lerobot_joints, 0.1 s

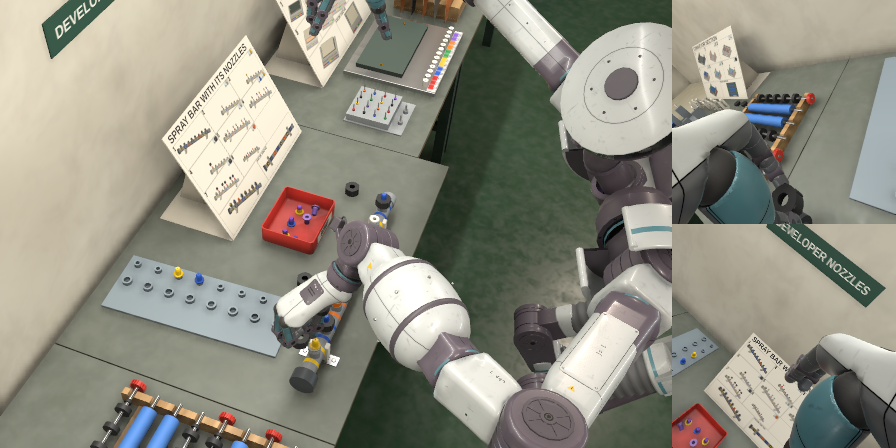R joints 147 47 -62 105 83 -108 54, 682 -194 501, 0 0 -100, 100 0 0, 119, tips 21 -14 152, 30 130 154, 6 130 155. L joints 150 61 -110 123 62 -87 98, 714 302 145, 2 -1 -100, -81 -59 -1, 15, tips 21 -33 153, 23 -81 155, 9 -55 79. Torso joints 268. Base. Camera 605 1161 1398, 4 -68 -73, -99 -10 4
{"right_j1.pos": 147.1, "right_j2.pos": 46.6, "right_j3.pos": -62.1, "right_j4.pos": 104.9, "right_j5.pos": 82.7, "right_j6.pos": -107.9, "right_j7.pos": 54.4, "right_grip.pos": 100, "right_thumb_x.pos": 21.3, "right_thumb_y.pos": -13.6, "right_thumb_z.pos": 151.9, "right_index_x.pos": 29.9, "right_index_y.pos": 129.6, "right_index_z.pos": 153.6, "right_middle_x.pos": 5.7, "right_middle_y.pos": 130.3, "right_middle_z.pos": 154.5, "left_j1.pos": 149.6, "left_j2.pos": 61.0, "left_j3.pos": -110.4, "left_j4.pos": 122.6, "left_j5.pos": 61.6, "left_j6.pos": -87.4, "left_j7.pos": 98.4, "left_grip.pos": 12, "left_thumb_x.pos": 21.2, "left_thumb_y.pos": -33.1, "left_thumb_z.pos": 153.2, "left_index_x.pos": 23.0, "left_index_y.pos": -81.2, "left_index_z.pos": 154.7, "left_middle_x.pos": 8.9, "left_middle_y.pos": -55.4, "left_middle_z.pos": 78.9, "t1.pos": 267.6, "forward.pos": 0.0, "left.pos": 0.0, "turn_left.pos": 0.0}

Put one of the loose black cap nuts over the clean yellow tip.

{"right_j1.pos": 147.1, "right_j2.pos": 46.6, "right_j3.pos": -62.1, "right_j4.pos": 104.9, "right_j5.pos": 82.6, "right_j6.pos": -107.9, "right_j7.pos": 54.4, "right_grip.pos": 100, "right_thumb_x.pos": 21.2, "right_thumb_y.pos": -13.5, "right_thumb_z.pos": 151.9, "right_index_x.pos": 30.0, "right_index_y.pos": 129.5, "right_index_z.pos": 153.6, "right_middle_x.pos": 5.7, "right_middle_y.pos": 130.2, "right_middle_z.pos": 154.5, "left_j1.pos": 149.9, "left_j2.pos": 60.0, "left_j3.pos": -110.2, "left_j4.pos": 126.1, "left_j5.pos": 63.6, "left_j6.pos": -93.9, "left_j7.pos": 106.9, "left_grip.pos": 0, "left_thumb_x.pos": 22.5, "left_thumb_y.pos": -47.9, "left_thumb_z.pos": 149.9, "left_index_x.pos": 25.0, "left_index_y.pos": -67.3, "left_index_z.pos": 150.8, "left_middle_x.pos": 8.9, "left_middle_y.pos": -55.4, "left_middle_z.pos": 78.8, "t1.pos": 268.3, "forward.pos": -0.1, "left.pos": -0.2, "turn_left.pos": 0.0}
